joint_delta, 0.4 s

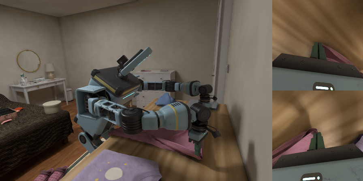R joints 119 25 -84 63 -95 93 -124, 654 -206 857, 0 0 -100, -32 -95 0, 2. L joints 118 25 -81 58 83 -94 59, 666 231 862, 1 1 -100, 45 -89 0, 2. Torso joints 333. Base. Camera 679 -903 1333, -43 87 -24, 90 43 -4

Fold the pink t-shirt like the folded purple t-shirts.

R501503500490501499417498 L499511503496498500371503 B500500500
